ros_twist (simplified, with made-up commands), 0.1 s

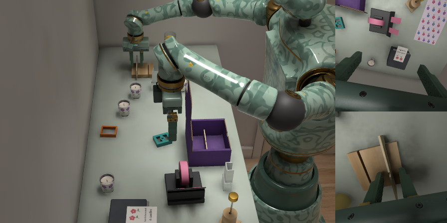R 603 -450 44, 0 1 -100, 100 -3 0, 30. L 506 311 375, 0 0 -100, 0 100 0, 110. Base. Camera 571 1191 1170, -5 -76 -65, -100 6 0

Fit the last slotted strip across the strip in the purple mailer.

right_twist: {linear: {x: -0.004, y: -0.002, z: 0.003}, angular: {x: 0.00, y: 0.00, z: 0.00}}
right_gripper: {position: 0.000}
left_twist: {linear: {x: 0.000, y: 0.000, z: 0.000}, angular: {x: 0.00, y: 0.00, z: 0.00}}
left_gripper: {position: 0.110}
cmd_vel: {linear: {x: 0.000, y: 0.000}, angular: {z: 0.00}}
